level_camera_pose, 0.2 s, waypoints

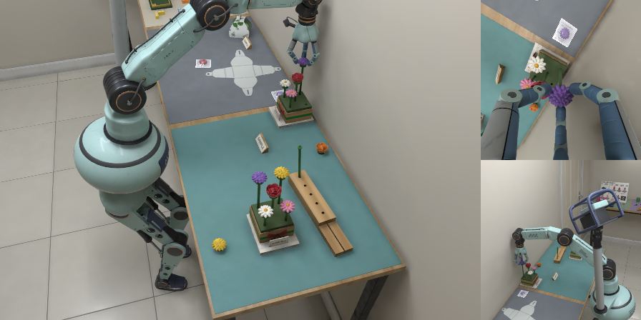R 228 858 1342, 2 100 0, 97 -2 26, 37, tips 0 -26 146, 22 11 145, -25 15 146. Base. Camera 1944, 0 72 69, 100 1 0
R557715586502600500597498526037t500500500i500500500m500500500 B500500500

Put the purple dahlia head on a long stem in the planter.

R557718585502600500597498526023t500509497i488494495m513492495
